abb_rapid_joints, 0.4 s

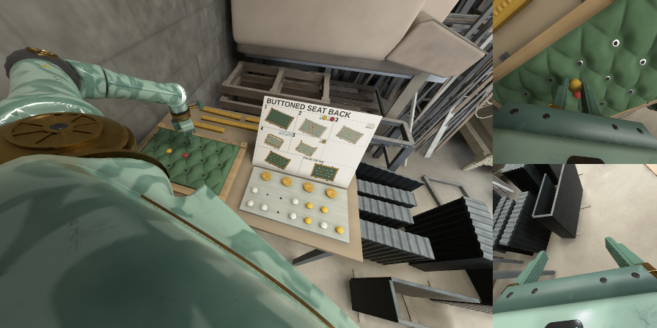R joints -30 18 4 46 19 32 21, 77 -500 655, 64 -37 -68, -65 -74 -21, 110. L joints 73 91 -104 91 108 -66 0, 298 582 951, 0 -1 -100, -30 -95 1, 23. Torso joints 454. Base. Head 43 54. Camera 85 50 1481, 43 40 -81, 68 -73 0
T_ROB_R: MoveAbsJ [-30.0,18.1,4.3,45.5,19.4,32.0,21.5], vmax, fine, tool0;
T_ROB_R: g_MoveTo 110.0;
T_ROB_L: MoveAbsJ [72.5,90.6,-103.6,90.6,108.3,-66.0,0.0], vmax, fine, tool0;
T_ROB_L: g_MoveTo 23.5;
Set_torso [453.7];
Set_base [0.0,0.0,0.0];
Set_head [42.8,54.4];

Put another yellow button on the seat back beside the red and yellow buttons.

T_ROB_L: MoveAbsJ [70.7,90.0,-103.0,78.0,116.2,-65.5,-14.6], vmax, fine, tool0;
T_ROB_L: g_MoveTo 0.0;
Set_base [0.0,0.1,0.0];
